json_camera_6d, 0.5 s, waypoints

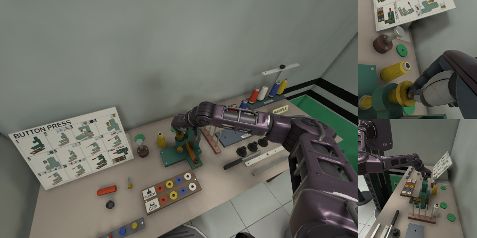R 5 57 630, 6 52 85, -93 -28 24, 0, tips 12 37 104, 14 45 106, 6 37 62, -8 34 55, -18 33 50. Base. Camera 703, 0 -67 -74
{"arm": {"position": [0.005, 0.057, 0.630], "rotation": [-0.367, 0.806, -0.463, -0.928, -0.284, 0.241], "gripper": 0.000, "thumb": [0.012, 0.037, 0.104], "index": [0.014, 0.045, 0.106], "middle": [0.006, 0.037, 0.062], "ring": [-0.008, 0.034, 0.055], "little": [-0.018, 0.033, 0.050]}, "base": [0.000, 0.000, 0.000]}

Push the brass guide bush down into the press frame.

{"arm": {"position": [0.006, 0.078, 0.651], "rotation": [-0.366, 0.803, -0.470, -0.928, -0.278, 0.248], "gripper": 0.000, "thumb": [0.013, 0.048, 0.100], "index": [0.016, 0.032, 0.101], "middle": [0.006, 0.037, 0.057], "ring": [-0.008, 0.034, 0.051], "little": [-0.017, 0.034, 0.046]}, "base": [0.000, 0.000, 0.000]}
